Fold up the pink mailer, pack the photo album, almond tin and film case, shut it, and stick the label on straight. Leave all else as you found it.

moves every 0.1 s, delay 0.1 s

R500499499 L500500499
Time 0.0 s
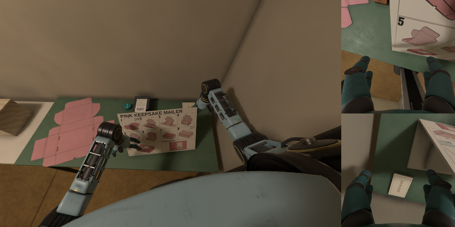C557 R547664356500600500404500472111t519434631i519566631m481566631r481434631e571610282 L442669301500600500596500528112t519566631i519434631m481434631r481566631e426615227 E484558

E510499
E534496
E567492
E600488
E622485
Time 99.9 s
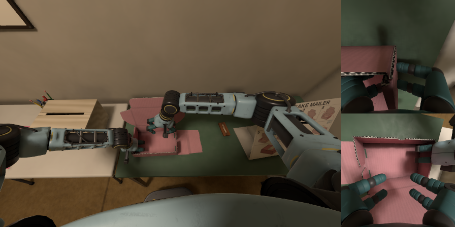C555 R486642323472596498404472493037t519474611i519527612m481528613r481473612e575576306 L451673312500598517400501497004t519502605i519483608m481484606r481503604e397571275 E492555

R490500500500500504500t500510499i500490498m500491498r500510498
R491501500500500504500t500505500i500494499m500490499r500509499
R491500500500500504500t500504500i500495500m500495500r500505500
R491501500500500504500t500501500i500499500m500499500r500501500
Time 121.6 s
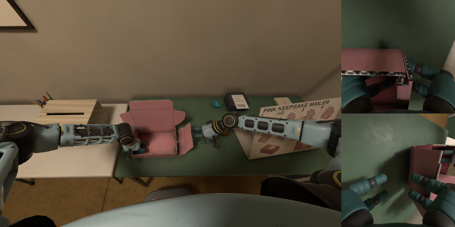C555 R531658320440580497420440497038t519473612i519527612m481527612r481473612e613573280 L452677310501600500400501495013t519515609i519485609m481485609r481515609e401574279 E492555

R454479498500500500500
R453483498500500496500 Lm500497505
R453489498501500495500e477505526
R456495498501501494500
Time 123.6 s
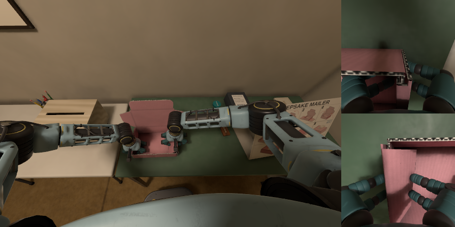C555 R506668319500600500400500496039t519473612i519528612m481528612r481473612e574582304 L453676310501600500400501495013t519515609i519485609m481485609r481515609e401574279 E492555

hold
Ri500499499
R500501497t500502497i500500499r500502497
R501502491501500500500i500501500
R502504487502500500500t500502498i500500501e503499499
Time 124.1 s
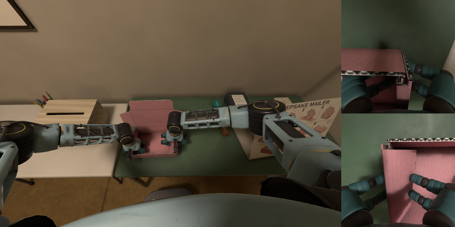C555 R506668318500600500400500496036t519474610i519527612m481528612r481474610e574582304 L453676310502600500400502495013t519515609i519485609m481485609r481515609e401573279 E492555

R502504485504500500500t500504499r500503499
R502504486505500500500t500505500r500504500
R502504487506500500500r500505500
R503504489506500500500t500505500r500505500 Lt501499500
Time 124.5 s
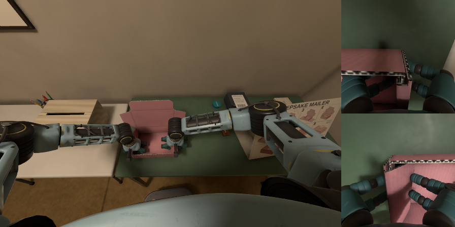C555 R506670313500600506400500496033t519479609i519528613m481528612r481478609e575583303 L453677310501600500400501495013t519515609i519485609m481485609r481515609e401574279 E492555

R502503491506500500500t500505500i500499500r500505500
R502503494506500500500t500505500i500499500r500505500
R502503497506500500500t500505500r500505500 Lm500499504
R502503498505499500500t500499500r500505500 Lt500498499
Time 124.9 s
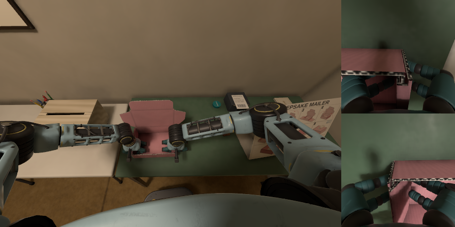C555 R507671311500599513400500497028t519484610i519529613m481528612r481483609e576584302 L453677310501600500400501495013t519515610i519486609m481485609r481515609e401574279 E492555

R502503500504499500500r500505500
R502503500503500500500r500505500
R502504500t500504498i500495498m500495498r500504497
R501504500t500510494i500485493m500485493r500510492 Lt499498499
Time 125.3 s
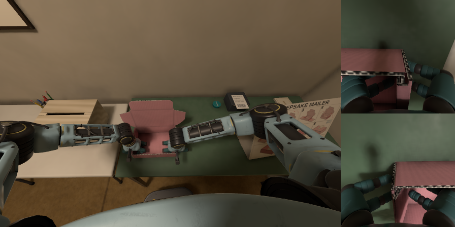C555 R508671311499599517400500496029t519483609i519528612m481528612r481488609e577584302 L453677310501600500400501495013t519515609i519486609m481485609r481515609e401574279 E492555

R501504500t500514490i500477487m500478487r500515486
R500504500t500511491i500477486m500479486r500516485
R500503500t500508494i500481488m500483489r500514488
Rt500506496i500486491m500487492r500512492
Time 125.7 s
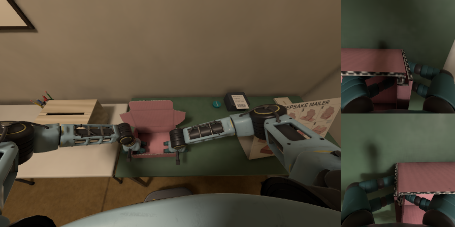C555 R508673311500599517400500497010t519492605i519518609m481517608r481492604e577585301 L453677310501600500400501495013t518515609i519486609m481485609r481515609e401574279 E492555

Rr500511493 Lt500498498
Rr500510494 Lr500498498
Li500494505
Lm500499503
hold
Lr500498499
R498501500
R499502500501499500500
R500503500
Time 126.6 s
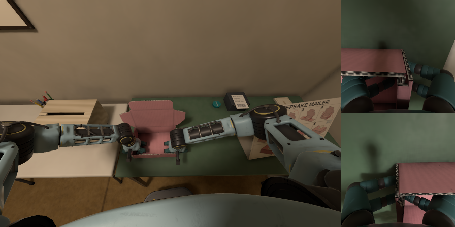C555 R508673311499599517400500496009t519492604i519518610m481517609r481493604e577585301 L453677310501600500400501495013t518515609i519486609m481485609r481515609e401574279 E492555

R500504500
R500504500r500509495
R500504500t500503498
Rr500508497
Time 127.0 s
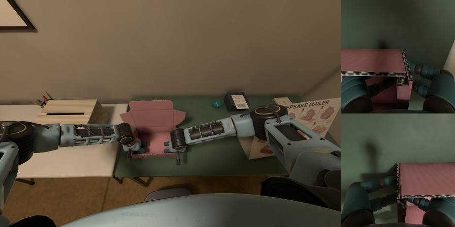C555 R509673312499598517400500496007t519493604i519517609m481517609r481494603e577585301 L453677310501600500400501495013t518515609i519486609m481485609r481515609e401574279 E492555

Lt501498499
hold
Rr500507498
Rm500488492 Lt500498499
Ri500488491
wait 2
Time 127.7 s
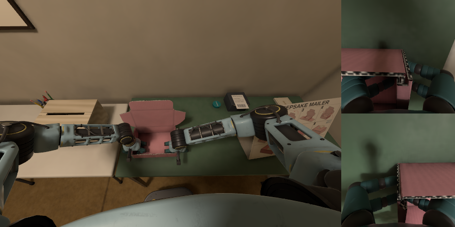C555 R509674312499598518400500496007t519493604i519517609m481516608r481494603e577585301 L453677310501600500400501495013t519515609i519486609m481485609r481515609e401574279 E492555

L498506499t500507499i500483504m500489503r500507500
Rr500507499 L498504499t500509499i500481504m500488503r500509500
L499502499t500510500i500480504m500487503r500510500
Rm500489491 L501497499t500504501i500483504m500487503r500505500
L502483499i500486503m500489503
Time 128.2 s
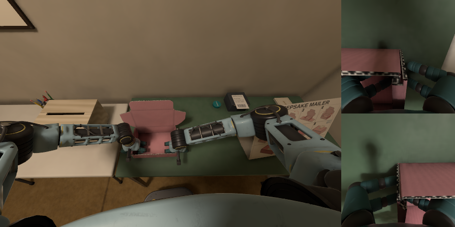C555 R509673311499598518400500496007t519493604i519517609m481516608r481494603e578585301 L453676310501600500400501495034t519524609i519474610m481476610r481524609e401573279 E492555

L501468499i500490502e491480501
Rr500506499 L500455499i500499499m500501499r500499500
L500452499i500504497m500504498
Rr500506500 L500453499i500505497
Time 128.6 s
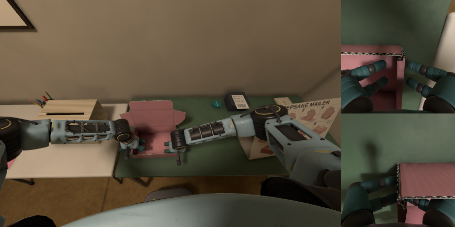C555 R509673311499598518400500496007t519493604i519517609m481516608r481494603e578585301 L453664309501600500400501495035t519523609i519473611m481474611r481523609e397566278 E492555

L500457500m500503498
L500470500
Ri500488491
L500495499
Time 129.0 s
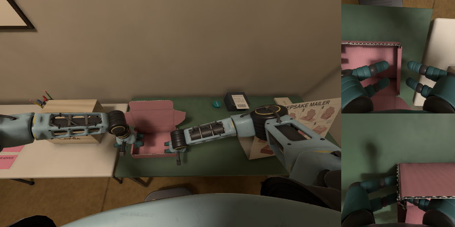C555 R509673311499598518400500496007t519493604i519517609m481516608r481494604e578585301 L453653309501600500400501495031t519523609i519476609m481477609r481523609e394561276 E492555

Rt500503497
hold
hold
L518492506500500493500t500495500i500505500m500505500r500495500
L535485512501500486500
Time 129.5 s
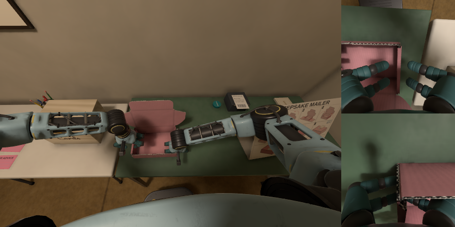C555 R509673311499598518400500496007t519493604i519516609m481516608r481494604e578585301 L454652310502600500400502495029t519523609i519477609m481477609r481522609e394561276 E492555

L550481517501500480500t500495500i500505500m500505500r500495500
R500503500 L554484518501500478500t500495500i500505500m500505500r500495500e511506509
L556489519501500477500t500498499i500503498m500502499r500498499e514510510
L557493519502501476500t500494496i500509494m500509495r500491495e516514510
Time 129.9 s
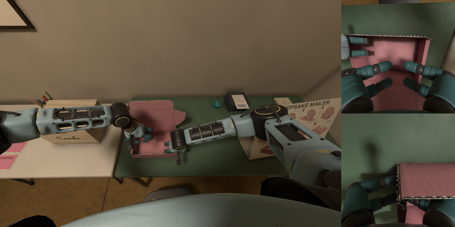C555 R509673311499598517400500496007t519493604i519516609m481516608r481494604e578585301 L471646316525597501403525495017t519516609i519483609m481483609r481516609e398562279 E492555

L558495519502501476500t500498499i500503498m500503499r500497499
L558496519502500476500t500495497i500507496m500507496r500493496
L556498518501500477500t500501502i500498503m500498503r500503503
L552501517502500479500
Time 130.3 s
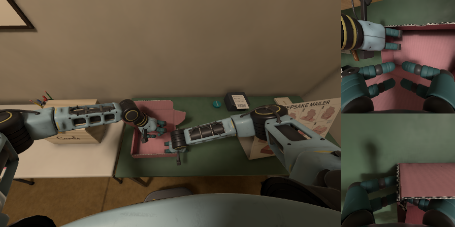C555 R509673311499598517400500496007t519493604i519516608m481516608r481494604e578585301 L491645322549587501413549496008t519512606i519489606m481488606r481511606e404569282 E492555

Rr500506500 L546505514502500484500r500504503
L540508512502499488500
L535510510501499490500
L532512508501499492500e525517504
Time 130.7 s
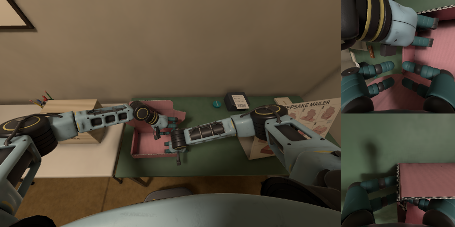C555 R509673311499598518400500496007t519493604i519516608m481516608r481494604e578585301 L506647327563578502422563496013t519514609i519486609m481485609r481515609e413577284 E492555

L524514506501500494500
L515515503
Rr500507499 L507511501
hold
